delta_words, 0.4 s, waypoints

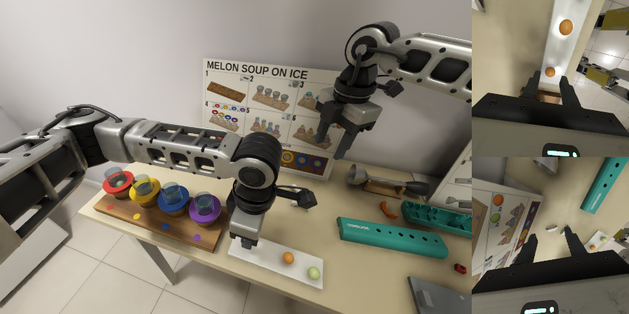R 222 277 348, 1 100 0, 35 0 -93, 54. L 30 383 187, 0 100 0, -33 0 -94, 39. Base. Head 10 42. Camera 441, 0 67 74, 100 0 0

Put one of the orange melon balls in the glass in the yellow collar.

R right 0 L left 1 down 31 B500500500
